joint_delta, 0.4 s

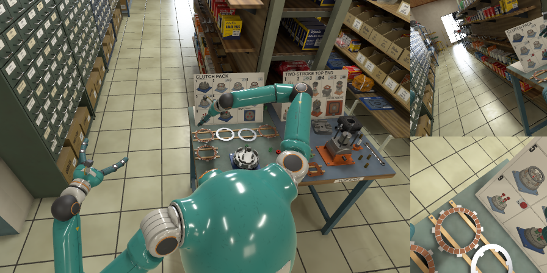R joints 113 69 -98 113 65 -57 132, 577 -181 192, 65 6 -76, 48 -80 35, 126, tips 0 -75 146, 12 74 147, -12 74 147. L joints -6 52 54 138 -76 53 -124, 361 335 337, 81 -58 -7, -56 -75 -36, 126, tips 0 75 145, 12 -74 147, -12 -74 147. Torso joints 476. Base. Camera -322 289 1011, 64 -33 -70, -43 -90 4

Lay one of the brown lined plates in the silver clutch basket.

R454356508218790429231500t500500500i500500500m500500500 L501500501499501500499500 B500500500
